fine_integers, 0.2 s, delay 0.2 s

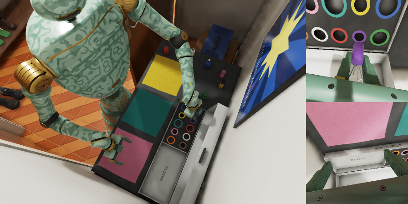R 379 -219 162, 44 18 -88, -38 92 -1, 110. L 533 196 115, 31 2 -95, -9 100 0, 23. Base. Camera 635 -207 1299, -27 24 -93, 75 66 -5
37907,-21858,16167,-5194,26038,1231,11000,53312,19626,11500,-1235,28217,137,2285,0,0,0

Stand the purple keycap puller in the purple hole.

37867,-21832,16185,-5197,26031,1238,11000,53665,19648,8920,-1308,28149,223,1940,3,2,-1
